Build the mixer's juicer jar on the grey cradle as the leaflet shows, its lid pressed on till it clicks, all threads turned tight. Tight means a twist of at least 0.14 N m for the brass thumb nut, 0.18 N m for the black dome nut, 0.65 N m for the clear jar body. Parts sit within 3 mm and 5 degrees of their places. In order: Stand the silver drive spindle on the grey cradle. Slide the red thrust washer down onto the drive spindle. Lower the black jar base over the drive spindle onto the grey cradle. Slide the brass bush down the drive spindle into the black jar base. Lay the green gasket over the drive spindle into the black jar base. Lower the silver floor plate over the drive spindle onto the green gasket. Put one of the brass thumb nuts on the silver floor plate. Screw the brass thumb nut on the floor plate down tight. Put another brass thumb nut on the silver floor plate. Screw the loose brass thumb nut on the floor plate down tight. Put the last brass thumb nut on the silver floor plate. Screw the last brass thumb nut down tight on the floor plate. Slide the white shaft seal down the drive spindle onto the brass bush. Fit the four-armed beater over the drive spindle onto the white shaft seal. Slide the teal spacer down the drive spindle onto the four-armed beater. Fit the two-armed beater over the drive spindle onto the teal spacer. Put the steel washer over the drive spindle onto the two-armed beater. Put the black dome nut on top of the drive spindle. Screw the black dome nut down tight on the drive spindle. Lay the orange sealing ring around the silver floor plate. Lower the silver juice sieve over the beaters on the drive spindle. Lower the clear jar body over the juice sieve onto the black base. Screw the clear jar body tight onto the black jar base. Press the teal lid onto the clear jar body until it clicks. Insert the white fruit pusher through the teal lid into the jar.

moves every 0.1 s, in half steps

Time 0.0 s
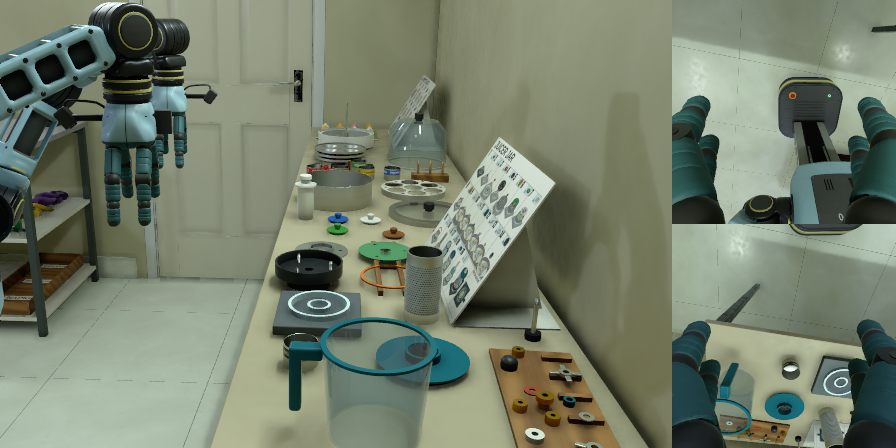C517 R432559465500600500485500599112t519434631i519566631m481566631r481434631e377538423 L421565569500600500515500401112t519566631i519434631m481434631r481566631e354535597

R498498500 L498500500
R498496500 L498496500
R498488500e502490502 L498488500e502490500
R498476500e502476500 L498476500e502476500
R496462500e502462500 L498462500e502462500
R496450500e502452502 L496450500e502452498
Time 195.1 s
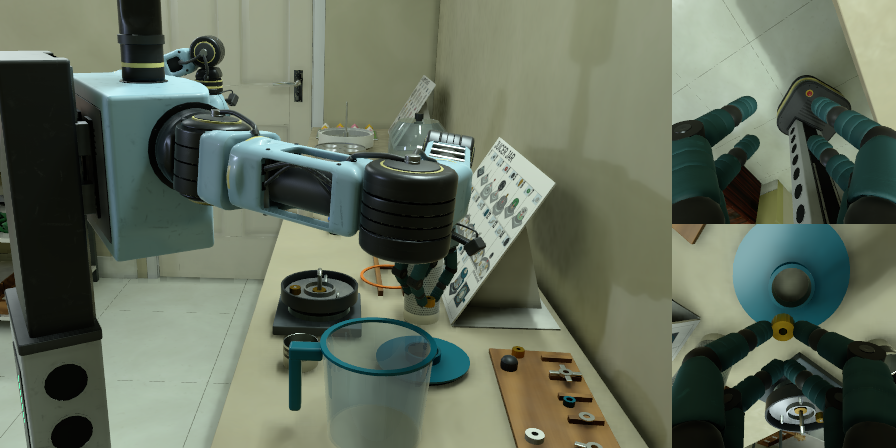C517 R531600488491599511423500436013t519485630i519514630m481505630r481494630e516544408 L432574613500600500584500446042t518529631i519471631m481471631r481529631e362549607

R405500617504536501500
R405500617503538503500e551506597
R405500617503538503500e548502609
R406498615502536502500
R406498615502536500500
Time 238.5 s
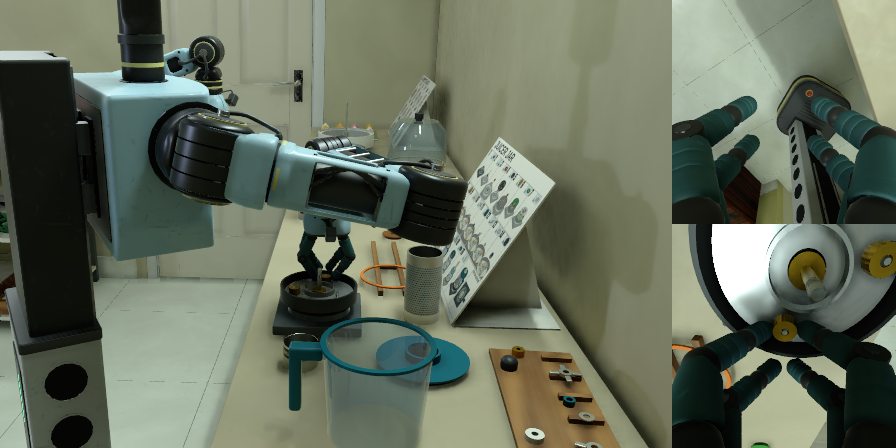C517 R497610534499599515400500491018t518484631i519518631m481510631r481490631e528556455 L432574613500600500584500446042t518529631i519471631m481471631r481529631e362549606

Rm500495500r500505500
Rt500507498i500489496m500490495r500510495
Rt500515495i500477491m500480488r500520488
R498498498t500520491i500470485m500472481r500527481
R498498498m500474482
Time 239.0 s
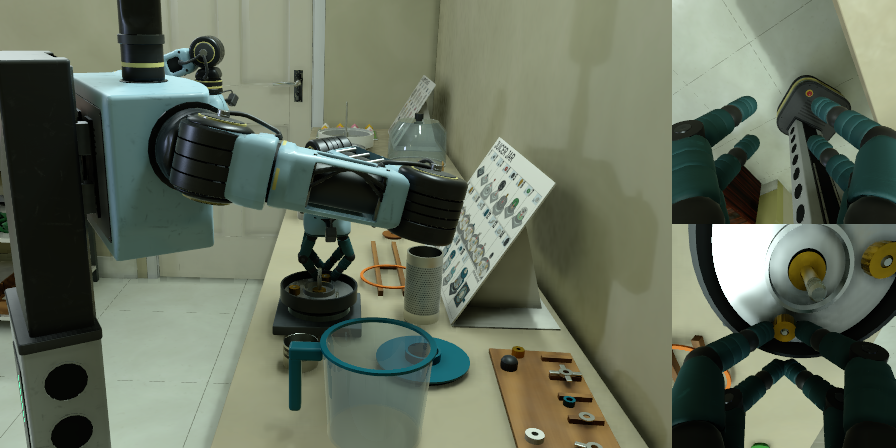C517 R497610534499599515400500491013t518486630i519515630m481505630r481495630e528556455 L432574613500600500584500446042t518529631i519471631m481471631r481529631e362549607

R498498498500502500500m500474482
R500498498500510500500r500526483e502494500
R501498496500522500500m500474483
R503498497500532500500
R503498497500538500500
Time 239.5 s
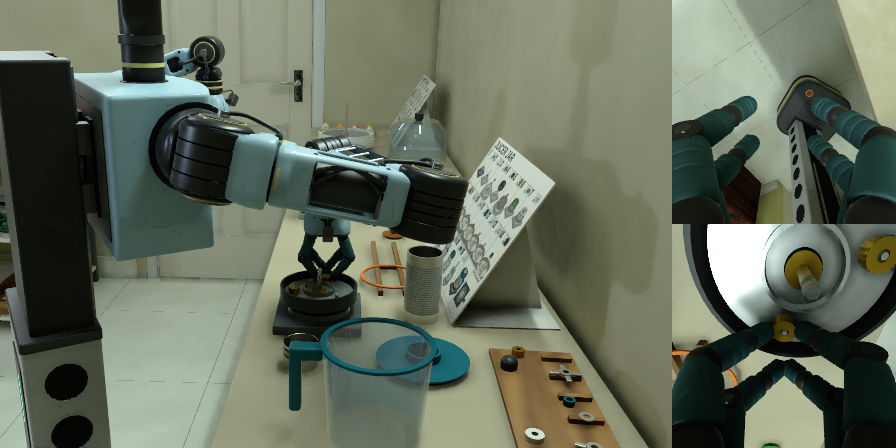C517 R497610534500599515400500500013t518486630i519515630m481505630r481495630e528556456 L432574613500600500584500446042t518529631i519471631m481471631r481529631e362549606

R503498497500540500500
R503498497500540500500
R503500497500536500500
R501500496500528500500
R501498496500518500500
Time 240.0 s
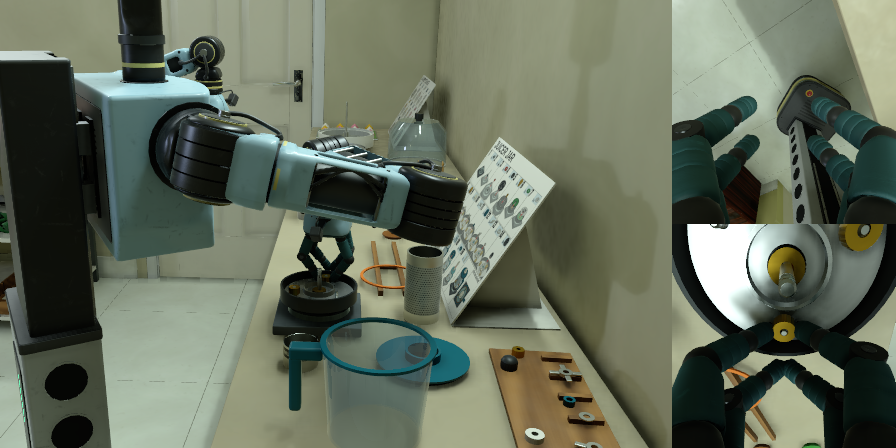C517 R498610533504599514403500525013t518485630i519515630m481505630r481495630e528557456 L432574613500600500584500446042t518529631i519471631m481471631r481529631e362549606

R498498498
hold
hold
hold
Rt500514494i500479490m500480488r500520488
Rt500505499i500493498m500493497r500507497
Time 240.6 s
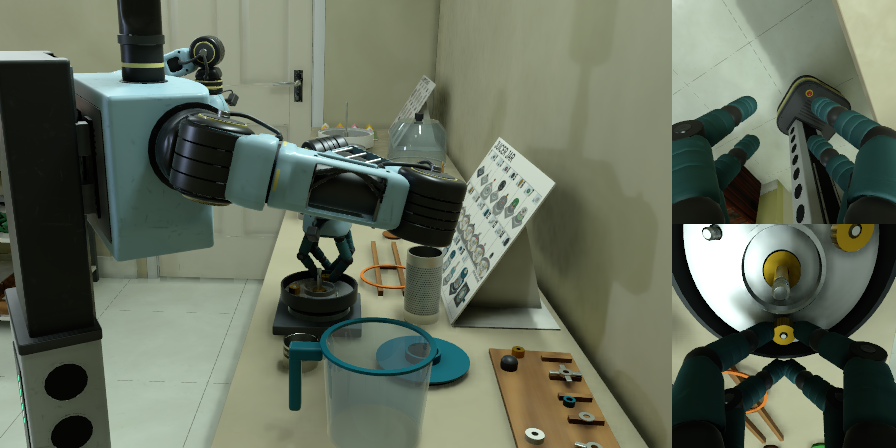C517 R498610533504599514404500529012t518486630i519514630m481505630r481495630e528557456 L432574613500600500584500446042t518529631i519471631m481471631r481529631e362549607

Rt500499500i500501500m500501500r500499500
Rt500497500i500503500m500503500r500497500
Rt500496500i500505500m500505500r500495500
Rt500493500i500507500m500512500r500488500
Rt500493500i500504500m500512500r500488500
